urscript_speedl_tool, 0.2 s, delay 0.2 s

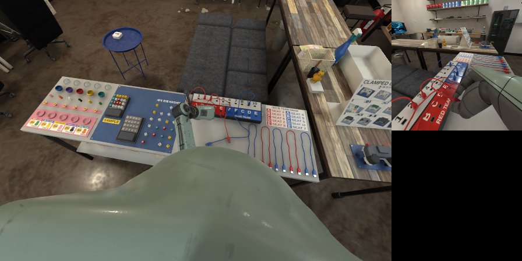R 68 800 565, 6 82 57, 99 1 -12, 2, tips 20 41 149, 22 70 151, 9 54 77, -13 51 69. Base. Camera 921, 0 88 47, 100 0 0

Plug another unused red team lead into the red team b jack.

speedl(in_tool([-0.214, 0.106, -0.021, 0.14, -0.64, -0.58]), a=5)
rq_move(255)
set_thumb([-0.001, 0.015, -0.005])
set_index([-0.001, -0.013, -0.005])
set_middle([0.000, 0.000, 0.000])
set_ring([0.000, 0.000, 0.000])
set_base([0.000, 0.000, 0.00])
